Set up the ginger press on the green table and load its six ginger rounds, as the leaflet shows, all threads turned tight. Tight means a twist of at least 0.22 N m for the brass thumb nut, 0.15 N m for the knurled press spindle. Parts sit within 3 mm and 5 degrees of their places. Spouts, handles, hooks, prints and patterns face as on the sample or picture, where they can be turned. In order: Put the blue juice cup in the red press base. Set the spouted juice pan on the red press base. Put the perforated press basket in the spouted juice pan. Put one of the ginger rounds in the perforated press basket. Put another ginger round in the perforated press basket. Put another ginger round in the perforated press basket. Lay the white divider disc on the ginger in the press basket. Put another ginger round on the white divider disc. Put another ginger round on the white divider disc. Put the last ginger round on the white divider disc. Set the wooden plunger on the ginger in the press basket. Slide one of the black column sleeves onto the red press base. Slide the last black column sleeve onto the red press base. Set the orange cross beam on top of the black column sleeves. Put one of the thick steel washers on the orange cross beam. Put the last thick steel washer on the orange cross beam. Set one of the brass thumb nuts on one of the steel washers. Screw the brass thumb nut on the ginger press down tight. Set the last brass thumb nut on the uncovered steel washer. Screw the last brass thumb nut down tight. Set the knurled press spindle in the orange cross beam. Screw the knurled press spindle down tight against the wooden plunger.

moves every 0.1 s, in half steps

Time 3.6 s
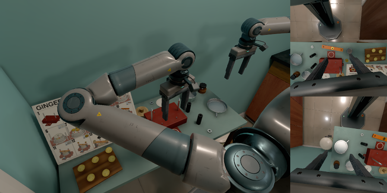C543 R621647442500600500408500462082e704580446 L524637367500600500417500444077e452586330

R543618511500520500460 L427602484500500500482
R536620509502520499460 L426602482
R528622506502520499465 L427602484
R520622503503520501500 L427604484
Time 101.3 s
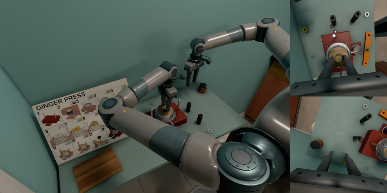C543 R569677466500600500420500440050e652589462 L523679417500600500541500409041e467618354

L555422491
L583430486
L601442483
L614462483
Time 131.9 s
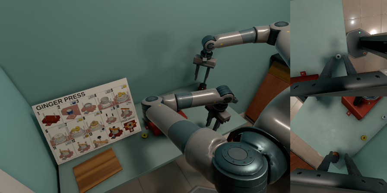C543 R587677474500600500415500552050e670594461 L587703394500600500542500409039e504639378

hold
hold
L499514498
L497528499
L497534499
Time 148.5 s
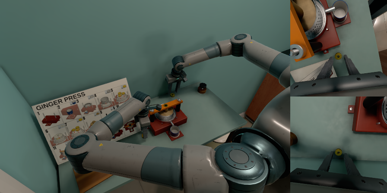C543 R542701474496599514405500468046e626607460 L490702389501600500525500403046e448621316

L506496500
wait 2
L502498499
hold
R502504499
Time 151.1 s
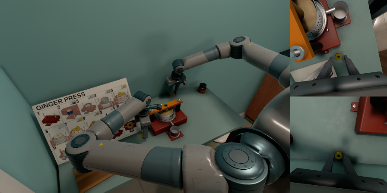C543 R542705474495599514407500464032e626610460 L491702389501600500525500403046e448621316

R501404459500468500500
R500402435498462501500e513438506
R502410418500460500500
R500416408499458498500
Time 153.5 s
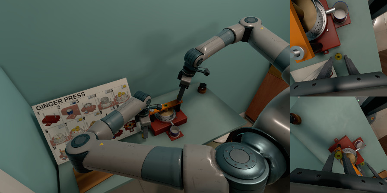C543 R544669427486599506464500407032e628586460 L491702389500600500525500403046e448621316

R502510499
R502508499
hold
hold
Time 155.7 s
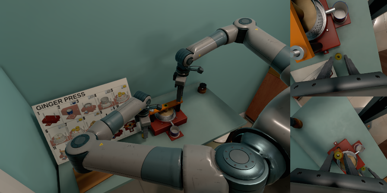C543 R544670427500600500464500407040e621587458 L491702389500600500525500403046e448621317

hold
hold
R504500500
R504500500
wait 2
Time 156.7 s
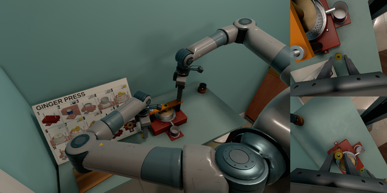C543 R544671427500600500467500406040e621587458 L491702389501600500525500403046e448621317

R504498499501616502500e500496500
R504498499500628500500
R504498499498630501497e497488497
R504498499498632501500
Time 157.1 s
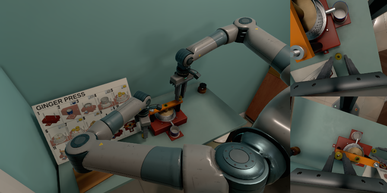C543 R544671427500600500411500454030e621586458 L491702389501600500525500403046e448621316

R504498499500632500500
R504498499500632500500
R504498499500630500500e495494498
R504498499500630500500
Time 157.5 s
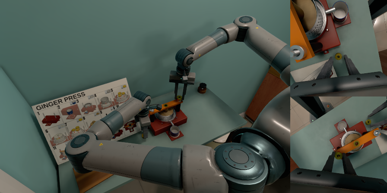C543 R544671427500600500406500533030e621584458 L491702389501600500525500403046e448621316

R504498499500630500500e497488497
R504498499500632500500
R504498499500632500500
R506498498500632500500e497488497
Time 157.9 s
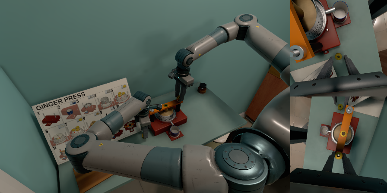C543 R543671427500600500460500592030e620582457 L491702389501600500525500403046e448621317

R506498498500632500500
R506498498500630500500
R506498498500630500500
R506498498500630500500e494488496
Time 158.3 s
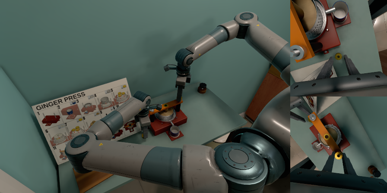C543 R543671427500600500539500592030e620580457 L491702389501600500525500403046e448621316

R506498498500632500500
R506498498500632500500
R505498496500632500500e494488496
R505498496500630500500
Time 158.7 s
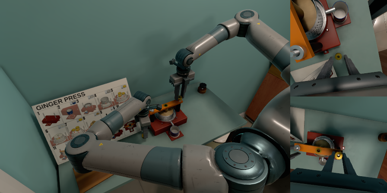C543 R544671427500600500594500534030e619577456 L491702389501600500525500403046e448621316

R505498496498630501500e493484494
R505498496498624501500
R505498496500586500500
R503498497500542500500
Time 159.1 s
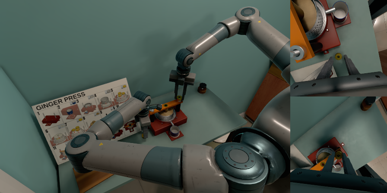C543 R544671427500600500592501462030e619574455 L491702389501600500525500403046e448621316

hold
hold
hold
R503498497500456500509
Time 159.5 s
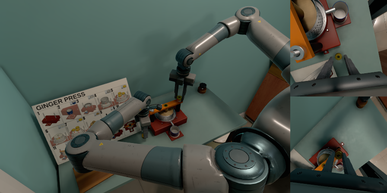C543 R544671427500600500590501457030e619574455 L491702389501600500525500403046e448621316

R503498497500412500500
R503498497500380500500
R504498499500372500500e501516504
R503500501500372500500
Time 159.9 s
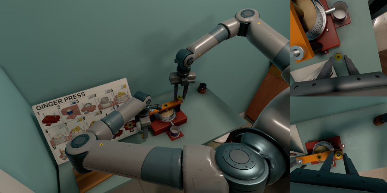C543 R544671427500600500598500518039e619576456 L491702389501600500525500403046e448621316

R502500499500370500500
R502498499500372500500
R504498499500372500500
R504498499500372500500e501514504
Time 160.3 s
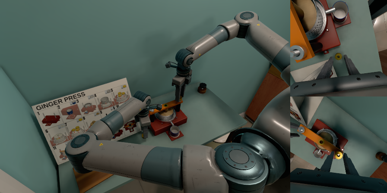C543 R544671427500600500555500583039e620579457 L491702389501600500525500403046e448621317

R504498499500370500500
R502498499500370500500
R502500499500372500500
R502498499500372500500e501510502
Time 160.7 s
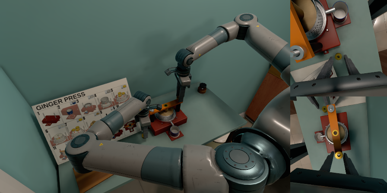C543 R544671427500600500478500597039e620582457 L491702389501600500525500403046e448621316

R502498499500372500500
R504498499500372500500
R504498499500372500500
R504500499500372500500e503510503
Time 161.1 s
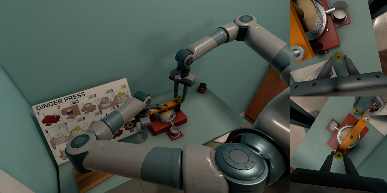C543 R544671427500600500415500552039e621584458 L491702389501600500525500403046e448621317

R502498499500372500500
R502498499500372500500
R502498499500370500500
R504498499500370500500e501510502
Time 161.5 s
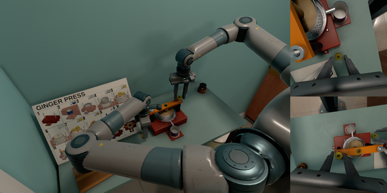C543 R544671427500600500403500474039e621585458 L491702389501600500525500403046e448621317

R504498499500372500500
R502498499500372500500
R502500499500386500500
R502500499500462500500
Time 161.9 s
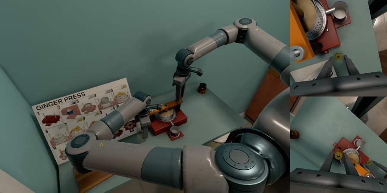C543 R544671427500600500450500414039e621587459 L491702389500600500525500403046e448621317

R504498499500548500490e497496499
R504498499500608500500
R503498497500626500500
R504498499500632500495e495494498
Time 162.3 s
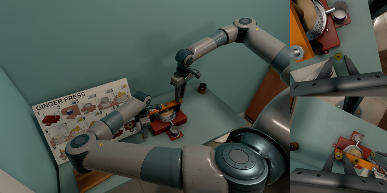C543 R544671427500600500417500444032e621586458 L491702389501600500525500403046e448621316

R504498499500632500500
R504498499500632500500
R504498499500632500500e497490497
R504498499500632500500
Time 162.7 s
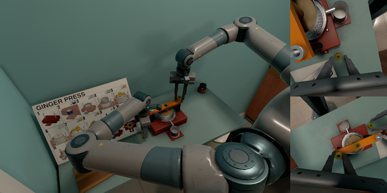C543 R544671427500600500403500523032e621585458 L491702389501600500525500403046e448621316

R504498499500632500500
R504498499500632500500
R504498499500632500500e495492498
R506498498500632500500
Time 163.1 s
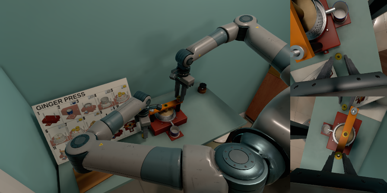C543 R543671427500600500451500587032e620583458 L491702389501600500525500403046e448621316

R506498498500632500500e494486496
R506498498500632500500
R506498498500632500500
R506498498500632500500e494490496
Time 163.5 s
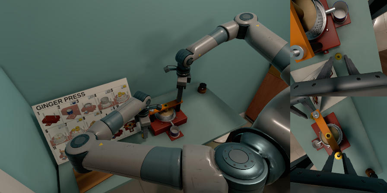C543 R543671427500600500531500595032e620580457 L491702389501600500525500403046e448621316

R506498498500632500500
R506498498498632501500
R505498496498632501500e493484494
R505498496498632501500
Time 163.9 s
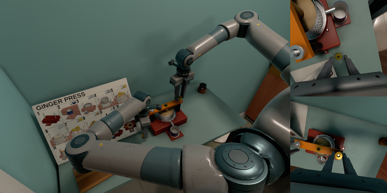C543 R544671427499600500591500542031e620578457 L491702389501600500525500403046e448621316

R505498496499630498500
R505498496499630498500
R505498496500624500500
R503498497500586500500
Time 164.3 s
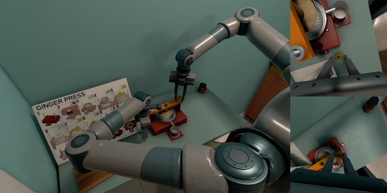C543 R544671427500600500593500464031e619575455 L491702389501600500525500403046e448621317

R503498497500544500500
hold
R503498497498502501500
hold
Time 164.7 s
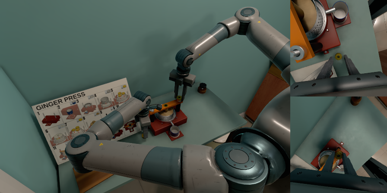C543 R544671427500600500584500446031e619574455 L491702389501600500525500403046e448621316

hold
R503498497500454500510
R503498497500408500508e499512503
R504498499500376500500
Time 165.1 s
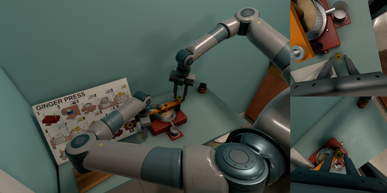C543 R544671427500600500595500468040e619575456 L491702389500600500525500403046e448621316

R503498501500370500500
R503498501500368500500
R502498499500368500500e500518504
R502498499500368500500
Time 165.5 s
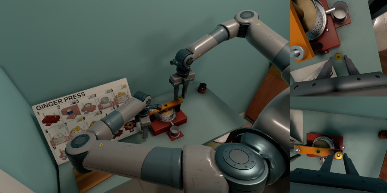C543 R544671427500600500588500548039e619578457 L491702389501600500525500403046e448621316

R504498499500368500500
R503500497500368500500e501516504
R503498497501368502500
R502498499501368502500
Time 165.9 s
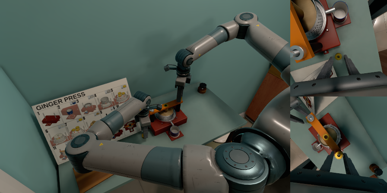C543 R544671427500600500525500597039e620580457 L491702389501600500525500403046e448621317

R503498501500368500500
R502498499500368500500e499516503
R504498499500370500500
R504500499500370500500
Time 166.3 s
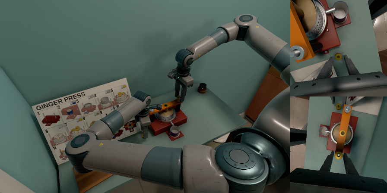C543 R544671427500600500446500584039e620583458 L491702389501600500525500403046e448621316

R504500499500368500500e501510502
R502498499500368500500
R502498499500368500500
R502498499500368500500
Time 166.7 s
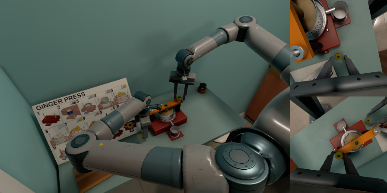C543 R544671427500600500402500517039e621585458 L491702389501600500525500403046e448621316

R504498499500368500500e498512501
R504498499500368500500
R502498499500368500500
R502498499500368500500e498510501
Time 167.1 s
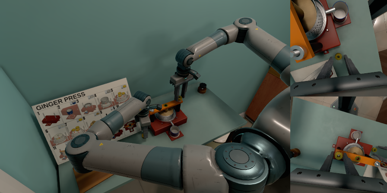C543 R544671427500600500421500439039e621587458 L491702389501600500525500403046e448621317

R502498499500384500500
R504498499500460500500
R504500499500546500489
R504500499500608500500e497496499
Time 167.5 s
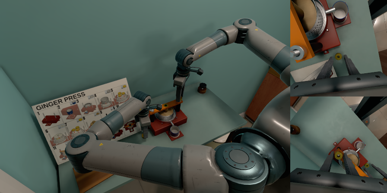C543 R544671427500600500445500417037e621587459 L491702389501600500525500403046e448621317

R502498499500628500500
R502498499500632500500
R504498499500632500500e497488497
R504498499500632500495
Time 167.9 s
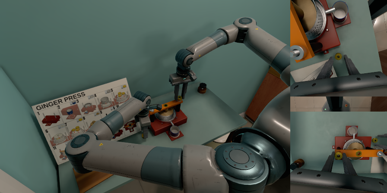C543 R544671427500600500402500482032e621586458 L491702389501600500525500403046e448621316

R504498499500632500500
R504498499500632500500
R504498499500632500500
R504498499500632500500e495492498
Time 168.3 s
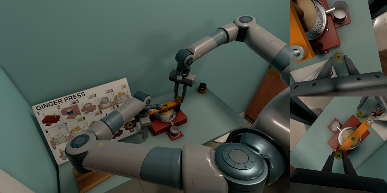C543 R543671427500600500420500560032e621584458 L491702389501600500525500403046e448621317

R504498499500632500500
R506498498500632500500
R506498498500632500500e494490496
R506498498500632500500
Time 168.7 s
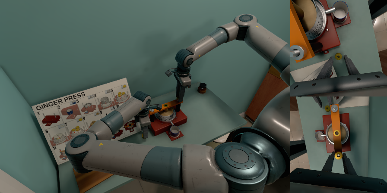C543 R543672427499600500490500599032e620582458 L491702389501600500525500403046e448621316

R506498498499632498500
R506498498499632498500e494488496
R506498498500630500500
R506498498500630500500
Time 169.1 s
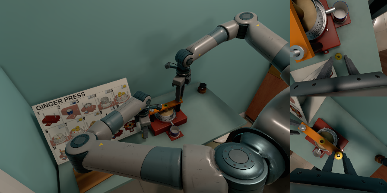C543 R543672427500600500566500575032e620579457 L491702389501600500525500403046e448621316

R505498496500632500500e494488496
R505498496498632501500
R505498496498632501500
R505498496498632501500e496484495
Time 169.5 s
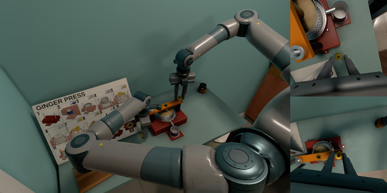C543 R544672427500600500600500503032e619577456 L491702389501600500525500403046e448621316

R505498496500624500500
R503498497500586500500
hold
R503498497500512500500
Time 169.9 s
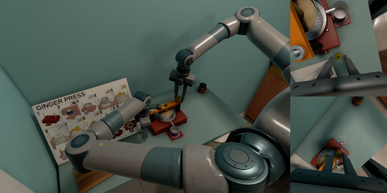C543 R544672427500600500585500448032e619574455 L491702389501600500525500403046e448621316

hold
hold
R503498497500454500510
R503498497500408500508
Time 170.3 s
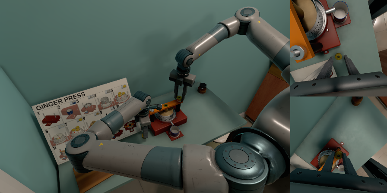C543 R544672427500600500588500453042e619574455 L491702389501600500525500403046e448621316

R504498499500376500500
R502498499500370500500
R503500501500370500500e501516504
R502500499500368500500
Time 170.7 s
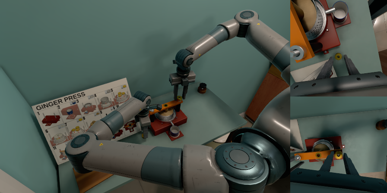C543 R544672427500600500596500529040e619578456 L491702389501600500525500403046e448621316

R504498499500368500500
R504498499500368500500
R504498499500368500500e501516504
R502498499500368500500
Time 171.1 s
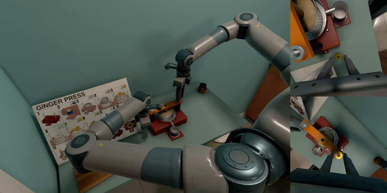C543 R544672427500600500544500590040e620580457 L491702389501600500525500403046e448621317

R502498499500368500500
R502498499500370500500e501514504
R502498499498370501500
R504500499500368500500
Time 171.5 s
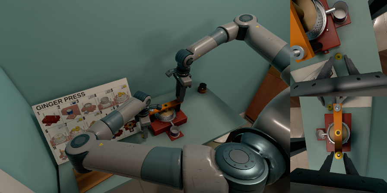C543 R544671427500600500464500593040e620582458 L491702389501600500525500403046e448621316

R504500499500368500500e501512502
R504498499500368500500
R502496499500368500500
R501498497500368500500
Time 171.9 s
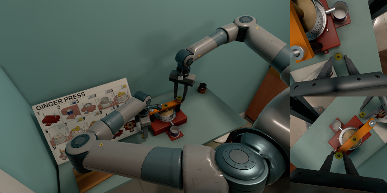C543 R544672427500600500407500537040e621584458 L491702389501600500525500403046e448621317

R502500499500368500500e501508502
R504500499500370500500
R504498499500370500500
R504498499500368500500
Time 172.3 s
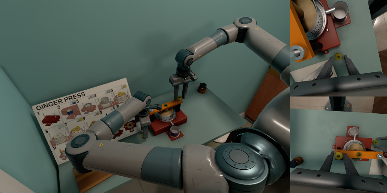C543 R544672427500600500410500457040e621586458 L491702389501600500525500403046e448621317

R502498499500368500500
R502498499500384500500e498508501
R502498499500460500500
R502498499500546500489
